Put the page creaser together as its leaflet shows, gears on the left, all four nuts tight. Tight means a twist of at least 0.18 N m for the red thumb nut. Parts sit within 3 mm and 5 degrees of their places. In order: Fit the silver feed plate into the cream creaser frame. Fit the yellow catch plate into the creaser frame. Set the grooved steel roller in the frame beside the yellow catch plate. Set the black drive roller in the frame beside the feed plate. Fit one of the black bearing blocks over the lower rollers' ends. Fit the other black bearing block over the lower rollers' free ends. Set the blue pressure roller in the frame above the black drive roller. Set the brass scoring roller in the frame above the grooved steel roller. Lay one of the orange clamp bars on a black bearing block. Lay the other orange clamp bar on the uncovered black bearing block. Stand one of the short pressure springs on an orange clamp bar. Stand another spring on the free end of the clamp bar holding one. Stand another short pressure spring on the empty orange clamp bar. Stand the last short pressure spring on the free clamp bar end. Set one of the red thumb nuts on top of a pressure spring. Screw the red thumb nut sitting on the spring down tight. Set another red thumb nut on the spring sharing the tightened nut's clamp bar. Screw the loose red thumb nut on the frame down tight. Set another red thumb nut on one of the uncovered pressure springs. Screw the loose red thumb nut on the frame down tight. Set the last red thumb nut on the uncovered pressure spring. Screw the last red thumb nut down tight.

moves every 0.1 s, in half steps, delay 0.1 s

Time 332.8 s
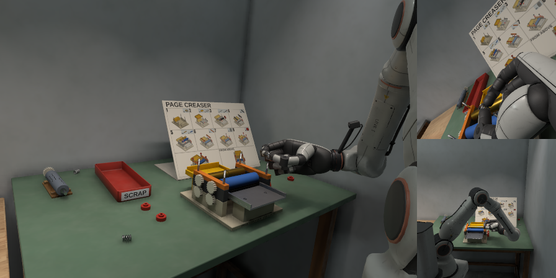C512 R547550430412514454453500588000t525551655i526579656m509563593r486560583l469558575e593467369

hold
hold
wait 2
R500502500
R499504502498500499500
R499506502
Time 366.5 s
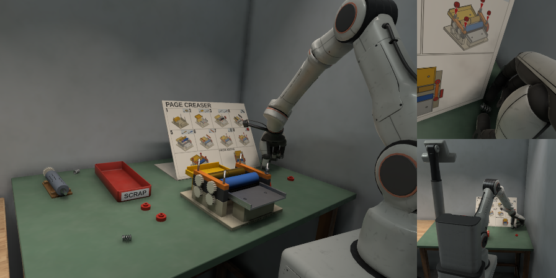C512 R570586522500600500524500597012t524543655i525591656m509562606r486557594l470556585e585460407

R501498498
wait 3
R500496500
hold
R501498498
hold
hold
R501500498
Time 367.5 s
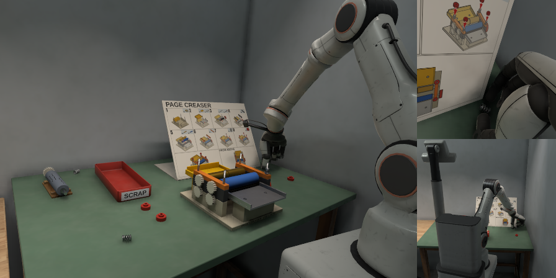C512 R570586522500600500524500597012t524543655i525591656m509562606r486557594l470556585e585460407

hold
R501502498
hold
R501502498
Rt500505500i500497500
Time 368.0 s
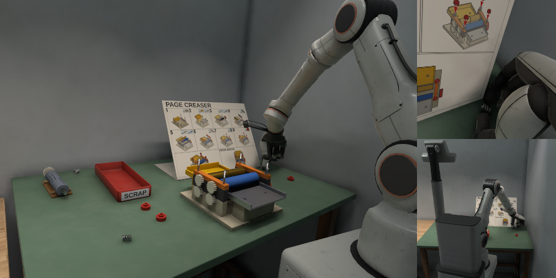C512 R570587522500600500524500597012t524543655i525591656m509562606r486557594l470556585e585460408

Rt500506500i500495500
R500500497
Rt500503500i500495500
Ri501496501
Rt500502500i501496501
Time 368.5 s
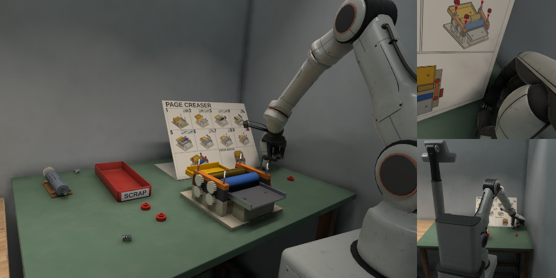C512 R570587522500600500524500597003t525549655i525585656m509561605r486557594l470556585e585460408

Rt500503500i501495501
Rt500503500i500495500
Rt500499500i500498500
Rt500501499i500499499m500500499
Rt500504498i500497498m500500496r500501496l501501497
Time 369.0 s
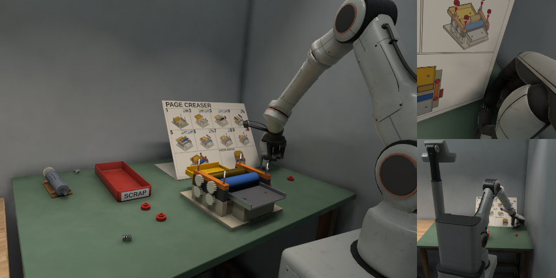C512 R570587522500600500524500597000t524550655i526581657m509561605r486557594l470556585e585460408

Rt500505497i500496498m500499495r500500496l501501496
Rt501505497i501495498m500500495r500500496
Rt501505498m500500495r500500496l501501496
Rm500500495r500500496
Rm500500496r500501496l500501497
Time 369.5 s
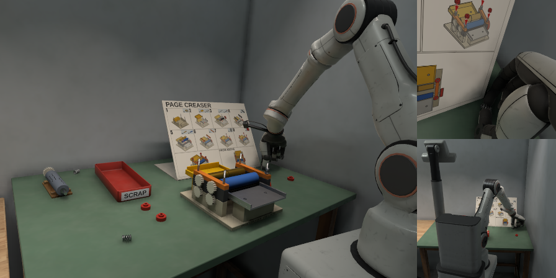C512 R570587522500600500524500597000t524551654i526580656m509561599r486557589l470557580e585460408

Rm500500496r500501496l500500497
R501496498m500500496r500501496l500501497
R501490498m500500496r499501496l500501497
R500478500
R498462499m500502498r499502498l500501498
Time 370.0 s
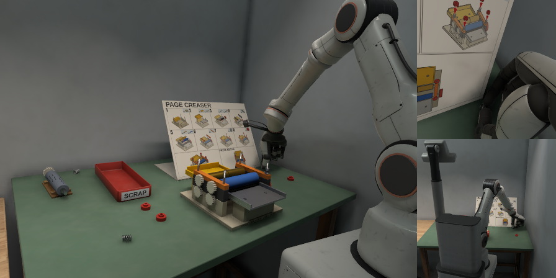C512 R570586522500600500524500597000t525552654i527579656m509561592r486558582l470558575e585460407

R498446496500498503500
R499432492503492510500
R500422487503486515500m500501499r500502499l500500499
R498422483502484517500
R496432482499484517500
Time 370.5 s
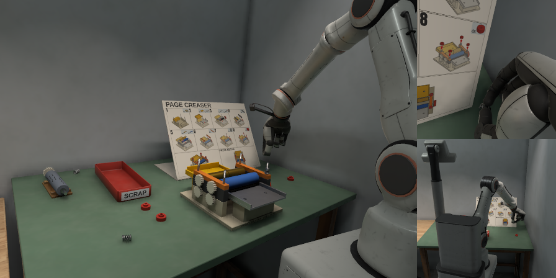C512 R569569520493600502517499599000t525552654i527579656m509564589r486561580l469559573e589454398

R495440481499486517500
R493440479500484520500
R493438477501482521500
R490436474500482523500
R487434467499480524500
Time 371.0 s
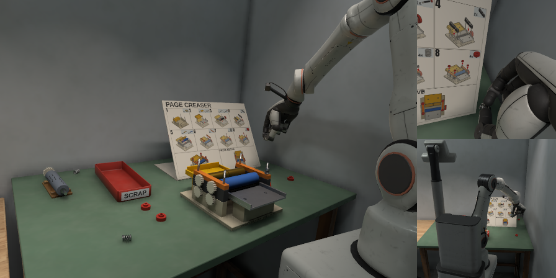C512 R567552515477597501502499600000t525552654i527579656m509564589r486562580l468559572e594449388

R485434461498476529500
R482436455497474530500
R478440453495474529500
R477450452492474529500
R477456449489474530500
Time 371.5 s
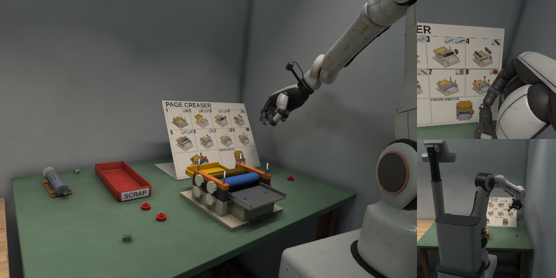C512 R560535503455589492480499598000t525552654i527579656m509564589r486562580l468559572e597446379

R475462448489474530500
R475468448489474530500
R473478446486474527500
R472484445485474526500
R472490445483472528500
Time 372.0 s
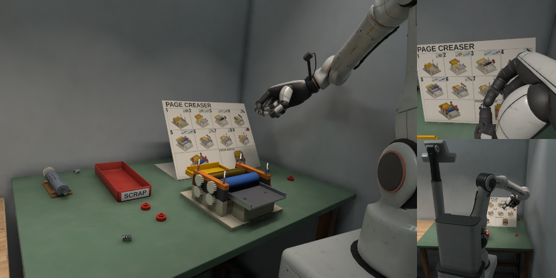C512 R552526488439574472458499591000t525552654i527579656m509564589r486562580l468559572e599446380

R472496445482472526500
R472502448482474524500
R471508447482474524500
R471514449479474524500
R471520452479474524500
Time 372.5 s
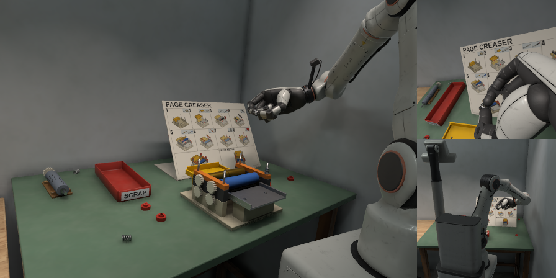C512 R543525472434554448438500578000t525552654i527579656m509564589r486562580l468559572e599449388

R473526453478474521500
R473530456477474520500
R474534459475472519500
R474540462476474517500
R479546466475474516500
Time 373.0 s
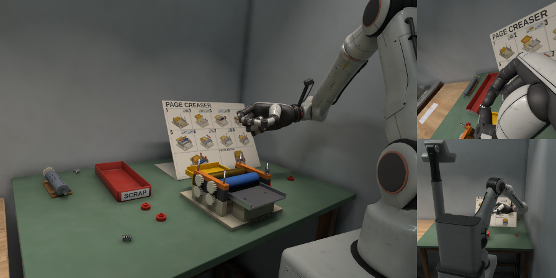C512 R535532459442529424421500561000t525552654i527579656m509564589r486562580l468559572e598456403

R481550470475474516500
R481552475476476514500
R483554479476476512500
R488552486481482508500
R495548491488490506500
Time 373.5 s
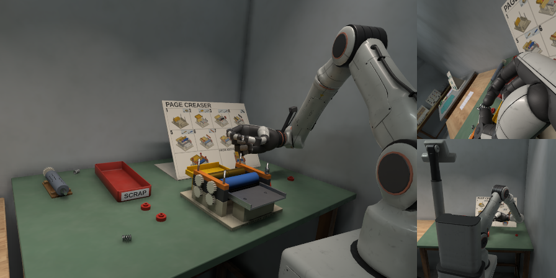C512 R531545451459504409409500541000t525552654i527579656m509564589r486562580l468559572e593471422

R499532494
hold
R501500498500500500500
hold
R500498497501500498500
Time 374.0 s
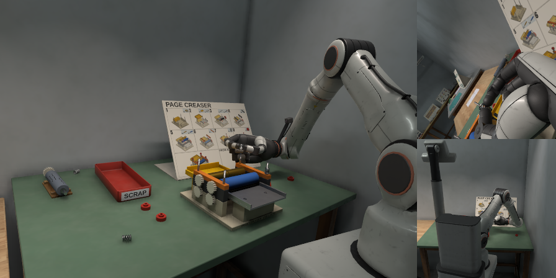C512 R531550450462499408408500538000t525552654i527579656m509564589r486562580l468559572e591478428

R501500498
R503502500
R503504502
R503504502500498500500
hold
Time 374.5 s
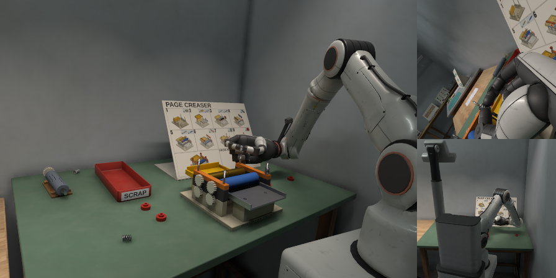C512 R531551451462500408408500538000t525552654i527579656m509564589r486562580l468559572e591479428

R501502498
R501504498
R501504498
R501502498
R500502497
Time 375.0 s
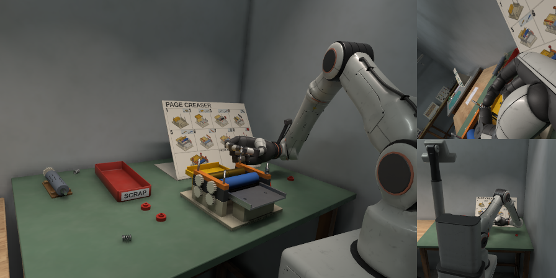C512 R531552451462500407407500538000t525552654i527579656m509564589r486562580l468559572e591480429

R501502498
R501502498
R501502498
R500502497
R501504498
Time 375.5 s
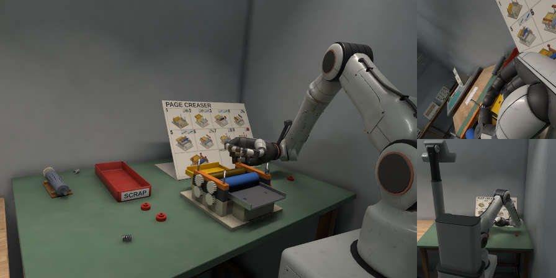C512 R531553451462500407407500538000t525552654i527579656m509564589r486562580l468559572e591480429

R501508498
R501510498
R501510498
R501510498
R501510498
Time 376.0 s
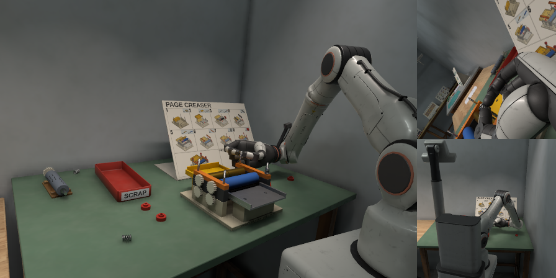C512 R531556451463500407407500537000t525552654i527579656m509564589r486562580l468559572e591482430

R500508497
R500508497
R501510498
R500510500
hold
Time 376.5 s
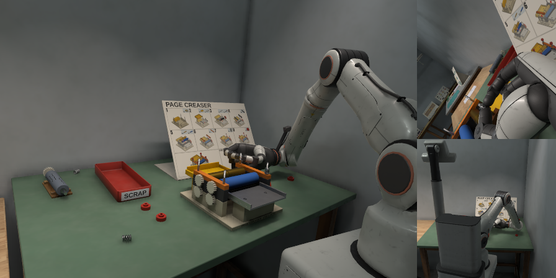C512 R531559451463500407407500537000t525552654i527579656m509564589r486562580l468559572e591484432

R501502498
hold
hold
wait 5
Rt501503499i500497499
Rt500501500i500499500
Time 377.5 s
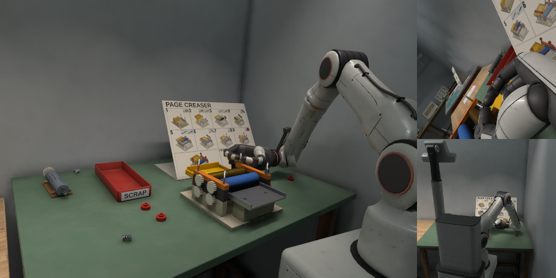C512 R531560451462500407407500538000t525552654i527579656m509564589r486562580l468559572e591485432

Rt500499500i500501500
Rt500498500i500502500
Rt500498500i500502500
Rt500497500i500503500
Rt500496500i499505500m500498507r500500504l500499502
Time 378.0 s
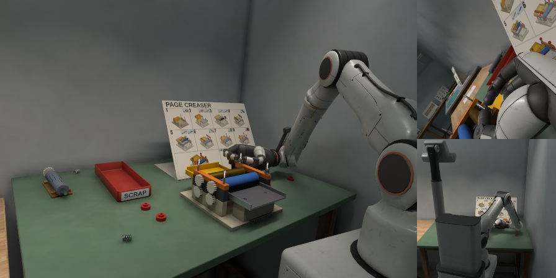C512 R531560451462500407407500538001t525550654i526582656m509564589r486562580l468559572e591485432

Ri499505500m500497510r500497508l501497507
Rm500498511r500495507l501498505
Rm500500509r500497507l501498508
Rm500502505r500501504l501499506
Rm500500503r500501504l501499505
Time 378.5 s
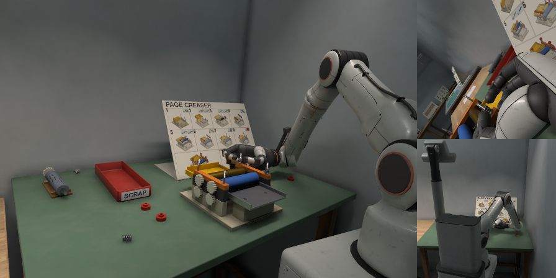C512 R531560451462500407407500538007t524546654i525587656m509561603r486557589l469556581e591485432

Rm500500502r500500503
Rl501500501
Rr500499502
R501498498
R503492502
R505486509
R506482515
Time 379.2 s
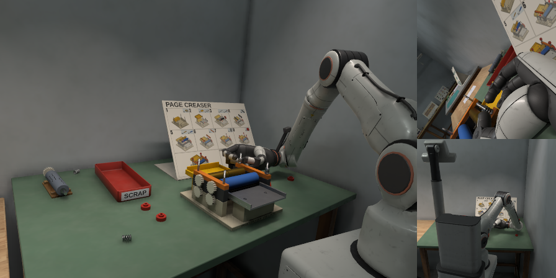C512 R531559451462500407407500538007t524546654i525587657m509561605r486557594l470556584e591485432

R510476520
R515460532500502500500
R521450539500508500500
R521466519500520500500
R520488490500530500500
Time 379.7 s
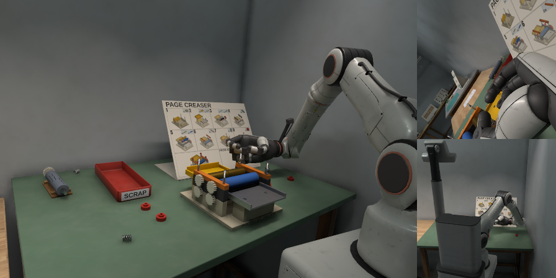C512 R535551459460500408408501540007t524546654i525587657m509561605r486557594l470556584e593482431

R517498478500536500500
R516500479500534500500
R512500484500524500500
R509498489500516500500
R502498494500508500500
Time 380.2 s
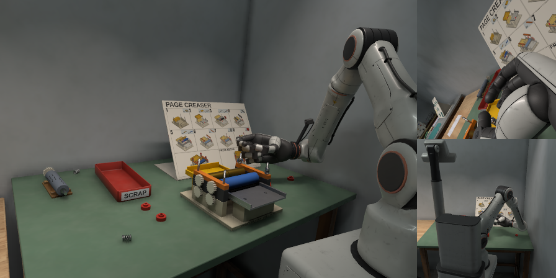C512 R538549457435500424424501565007t525546654i525587657m509561605r486557594l470556584e600472422

R501500496
hold
hold
Ri499501501
Rt521509503i498514507m499498509r500500502
Rt551532497i495558511m497520550r499502529l500498509
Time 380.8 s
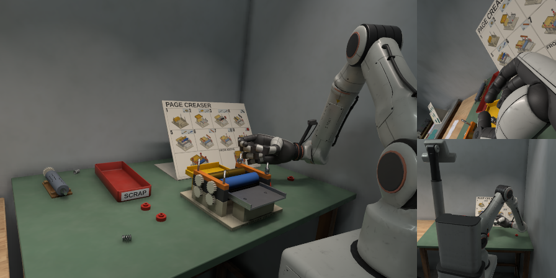C512 R538549456433500426426501567007t525546654i525588657m509561605r486557594l470556584e601470421

Rt563556481i503592496m494585572r494544571l494513544
Rt545572461i512591476m497646532r490619560l480563562
Rt503572452i514550477m500626491r490642510l472613527
Rt485548467i510516488r496593479l478601491
Rt488522482i505509491m502517485r500530481
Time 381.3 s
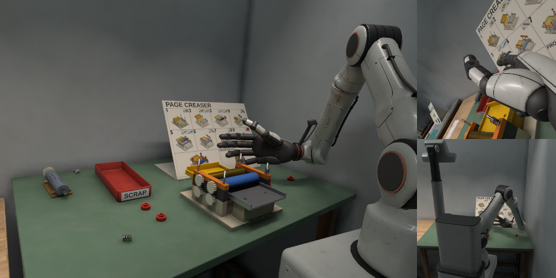C512 R538549456433500426426501567049t595625621i533695647m504696664r476667666l449618649e601470421

Rt494506496m501509491r500511489l500513488
R501496498503500500500t498501501m500507493l501505495
R505488494510498497500l501503497
R509476489518496494500i500500499
R511466486526496490500t499500500
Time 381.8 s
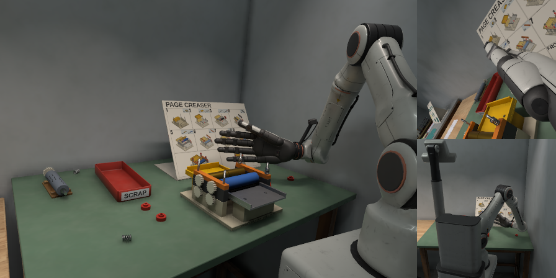C512 R538549456433503426426499567042t580648606i538704638m506717645r475706638l443674621e601469420

R515460484530496488500t501500500
R517458485533494487500t500500499
R518460486534494486500
R519462489535494484500t496501500
R519462492535494487500t492503501
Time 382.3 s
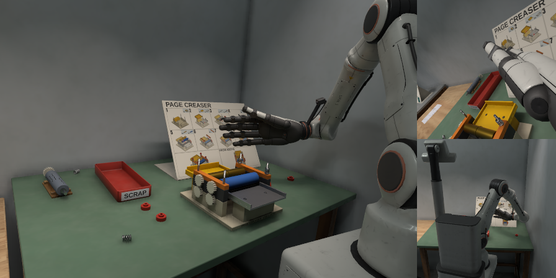C512 R542541453437528427423491563042t581647605i538704637m506718645r475706638l443674621e601457405

R521464493535494487500t496502501
R521466496534496486500t498501500
R523468500532496485500t501500500
R524470501532494485500t503499500
R525470504532494485500
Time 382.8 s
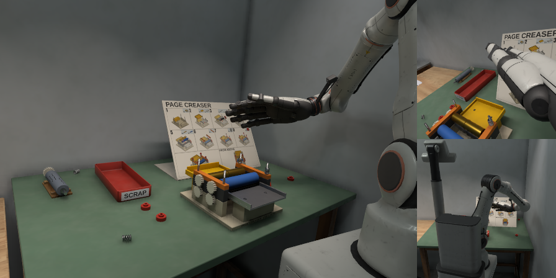C512 R549533452448562441418483555041t576649606i538704637m506718645r475706638l443674621e600449388

R526470505534496483500
R527472508534496483500t501500500
R527474511532494482500t502499500
R529476515530494481500
R531478519530496481500
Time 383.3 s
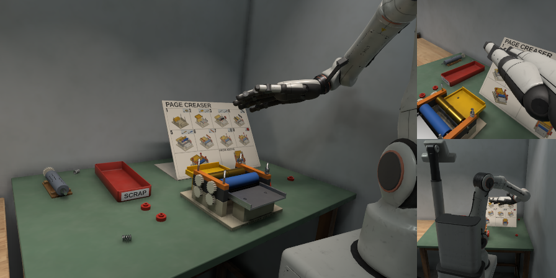C512 R557526456462585463413481545042t581647606i538704637m506718645r475706638l443674621e599445373

R534478521533496480500t499500500
R536480525532494479500t498501500
R537482531530494478500
R539486535530494478500
R539488538528492477500t501500500
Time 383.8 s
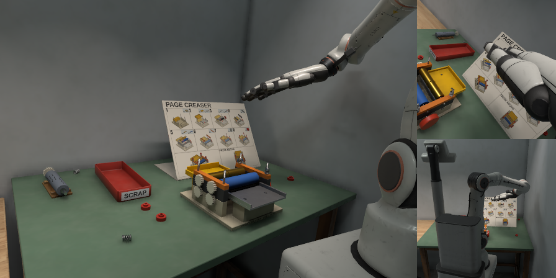C512 R568522464482598489408487536042t579647606i538704637m506718645r475706638l443674621e598443364

R540488544528492474500t502499500
R540492549527492475500
R544494554527492475500
R546498558527490472500t499500500
R544500564525490471500t498501500
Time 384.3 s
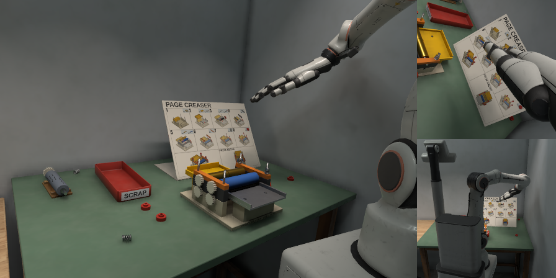C512 R581519479505599513404501527042t581647606i538704637m506718645r475706638l443674621e598443364

R541504568524488473500
R542508570524488473500
R540512572522488472500t501500500
R538514575521486470500
R534518577521484470500t501499500
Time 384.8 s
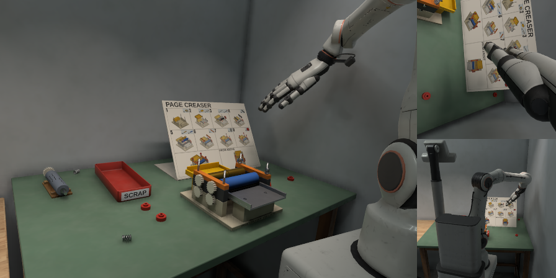C512 R593520497526591533404520519042t579647606i538704637m506718645r475706638l443674621e598445373

R529522576519482469500
R527526576518482471500t499501500
R521528574518480471500
R516530571517480472500
R511530564515480474500
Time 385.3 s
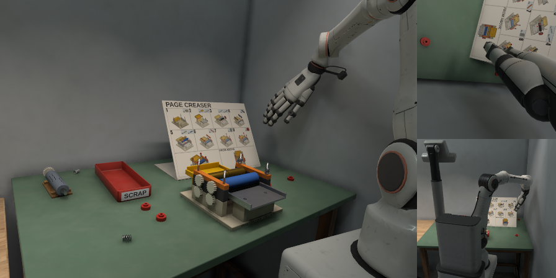C512 R604526522544572553412547508042t580647606i538704637m506718645r475706638l443674621e598448387

R506524548510484480500
R501516531507490488500
R499506512505494494500
hold
hold
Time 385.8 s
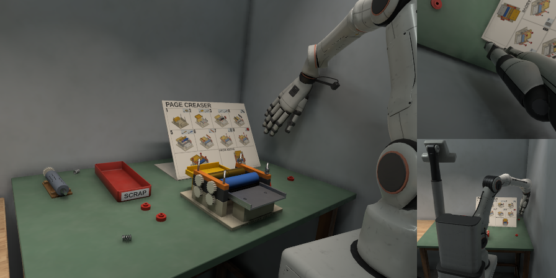C512 R606531535548560564420560502042t579648605i538704637m506718645r475706638l443674621e597452395

R501500498
R500504503
R495518514501502498500
R488532529501504498500
R481544541502506497500
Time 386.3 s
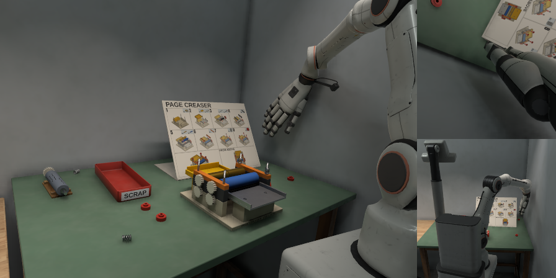C512 R605533536548560564421561503042t579648605i538704637m506718645r475706638l443674621e597452396

R478546548502506497500
R469538552504504498500
R464522553503502500500
R458510551
R458502551
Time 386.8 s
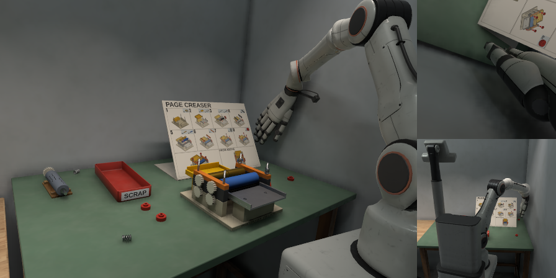C512 R599543550553558562422562508042t579648605i538704637m506718645r475706638l443674621e594461410

R458498551
R459496549503500500500
R459496549
R459496549
R461496550
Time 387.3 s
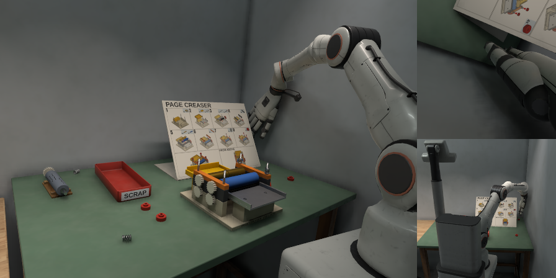C512 R587544564553558562422562508042t579648605i538704637m506718645r475706638l443674621e589474424

R459498549
R465498541
R475498532
R486496517
R495498506
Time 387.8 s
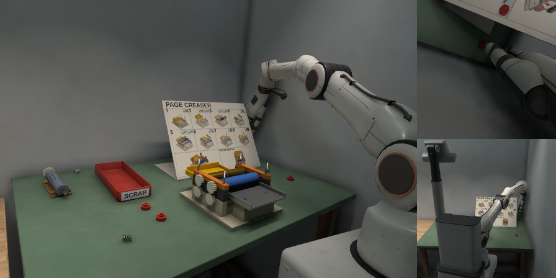C512 R578544577553558562422562508042t579648605i538704637m506718645r475706638l443674621e584495437

R500496500
hold
R501500498
R504520495
R506544492
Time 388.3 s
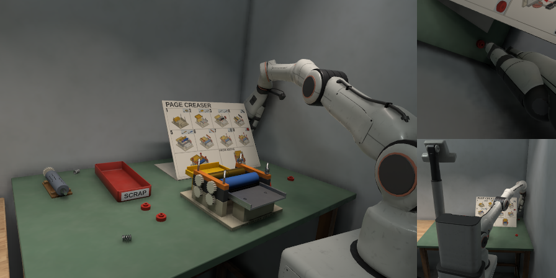C512 R577544578553558562422562508042t579648605i538704637m506718645r475706638l443674621e583497438

R509558492500498500500
R509558492
R506546492
R502526494
R501516496
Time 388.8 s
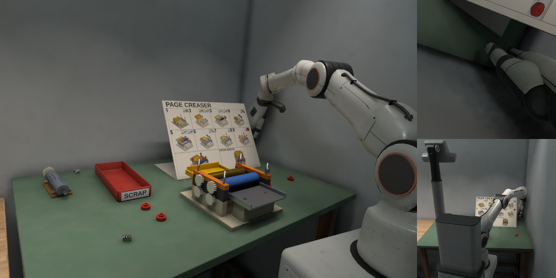C512 R579558577553557563423563508042t579648605i538704637m506718645r475706638l443674621e584492435

R500514497
R501508498
hold
hold
hold
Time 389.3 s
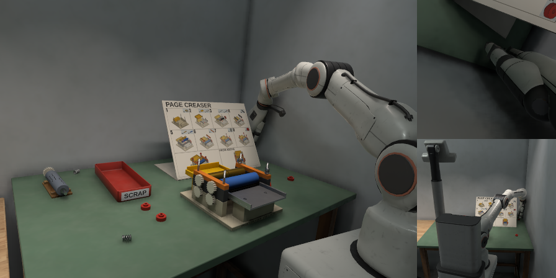C512 R579561576553558563422562508042t579648605i538704637m506718645r475706638l443674621e584492435

R500498497
R500500497
R500502497
hold
R501502498i501500500
hold
Ri502500501
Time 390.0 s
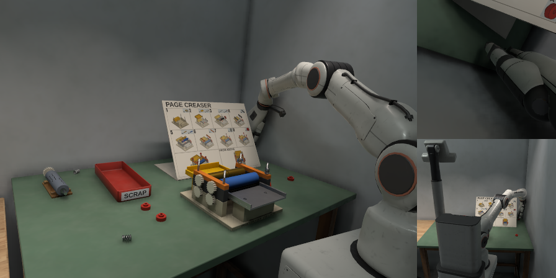C512 R579562576552558563422562508042t579648605i537704637m506718645r475706638l443674621e584492435

hold
hold
R501500496i502499501
R507500488i502498502
R513500480
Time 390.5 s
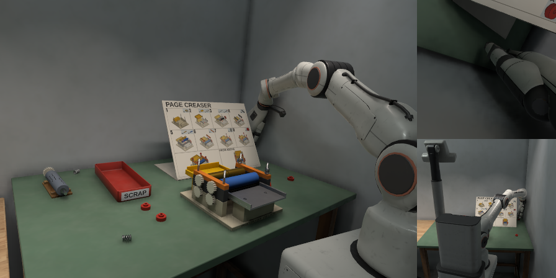C512 R579562576552558563422562508042t579648605i537703638m506718645r475706638l443674621e585492435

R520500475i503499500
R520500475501500496500i504501498
R520500475i504501497
R520500475i504501498
R520500475498500496500
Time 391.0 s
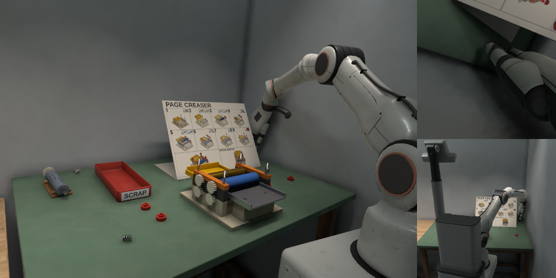C512 R583562570552557563422562509042t579648605i537703637m506718645r475706638l443674621e587482430

R518500474i504499501
R517500475
R520500475
R520500475i504499502
R520500475
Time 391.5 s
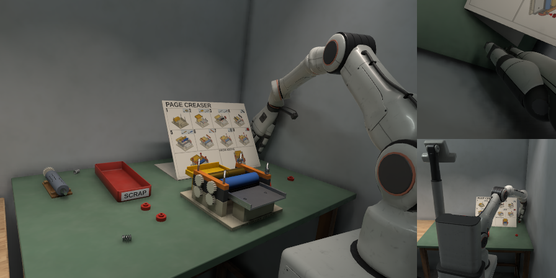C512 R588561564553558563422562509042t579648605i538704637m506718645r475706638l443674621e589475425

R520500475
R520502475i504500500
R520500475
R520500475i503500500
R520500475
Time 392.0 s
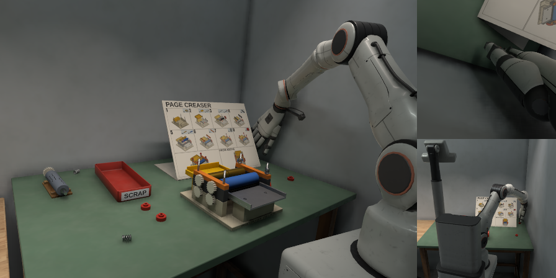C512 R593561557553558563422562509042t579648605i539704637m506718645r475706638l443674621e591470420

R520500475
R520500475
R520500475
R518500476i503499501
R517500475
